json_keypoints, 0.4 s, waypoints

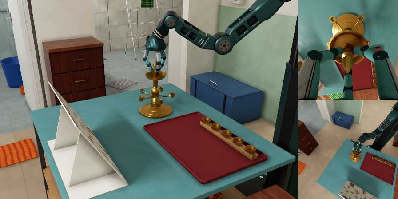R 633 -50 228, 0 0 -100, -92 40 0, 28, tips 0 -22 152, 19 11 152, -20 11 152. Base. Camera 809 1338 677, -9 -91 -40, -99 11 -1
{"arm": {"points": [632.6, -50.3, 347.9, 654.7, -59.6, 227.9, 610.7, -40.5, 227.9], "thumb": [0.0, -21.7, 152.4], "index": [19.2, 11.1, 152.4], "middle": [-19.9, 11.5, 152.1]}, "base": [0.0, 0.0, 0.000]}

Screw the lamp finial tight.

{"arm": {"points": [633.4, -49.0, 348.0, 637.3, -61.4, 227.9, 630.2, -36.0, 228.0], "thumb": [0.0, -8.7, 146.5], "index": [3.4, 2.1, 144.2], "middle": [-4.1, 2.5, 144.1]}}
